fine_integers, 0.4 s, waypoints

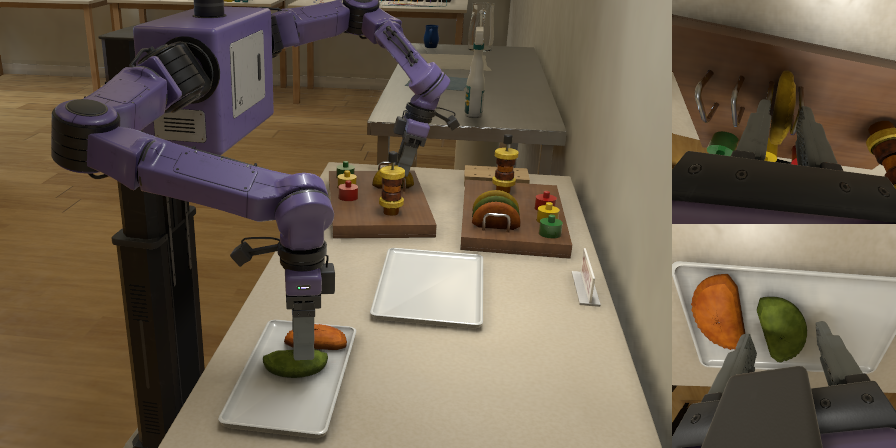R 399 -549 61, 0 0 -100, 31 -95 0, 68. L 427 210 83, -25 -7 -97, 27 -96 0, 30. Base. Camera 672 -1480 649, -21 90 -39, 97 23 1
39927,-54880,6135,30992,4951,-84,6782,42742,21022,8314,30515,4133,-4034,3034,0,0,0

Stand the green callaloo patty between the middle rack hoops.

39946,-54888,5913,30990,4953,-83,6327,42756,21011,8552,30523,4132,-4012,3525,-9,0,0
